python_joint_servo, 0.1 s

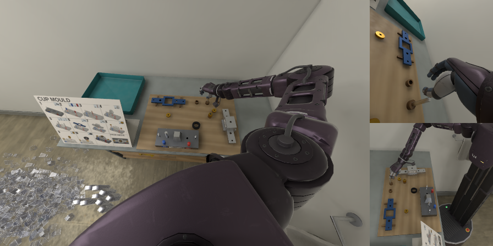R joints 64 73 -107 91 -16 -11 91, 489 -374 142, 26 -9 -96, 92 33 22, 26, tips 13 22 104, 20 60 105, 5 61 105, -9 34 55, -18 33 49. Torso joints 880. Base. Head -28 62. Camera 107 -34 722, 42 -22 -88, -47 -88 0
arm.servo_j([1.112, 1.276, -1.862, 1.592, -0.275, -0.192, 1.587])
arm.gripper.move(0.026)
arm.move_thumb(0.013, 0.022, 0.104)
arm.move_index(0.020, 0.060, 0.105)
arm.move_middle(0.005, 0.061, 0.105)
arm.move_ring(-0.009, 0.034, 0.055)
arm.move_little(-0.018, 0.033, 0.049)
torso.move(0.880)
base.move(0.000, 0.000, 0.000)
head.move(-0.487, 1.082)

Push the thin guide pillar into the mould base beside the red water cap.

arm.servo_j([1.460, 1.157, -2.307, 1.363, 0.038, 0.049, 1.519])
arm.gripper.move(0.031)
arm.move_thumb(0.013, 0.018, 0.105)
arm.move_index(0.020, 0.061, 0.106)
arm.move_ring(-0.008, 0.034, 0.056)
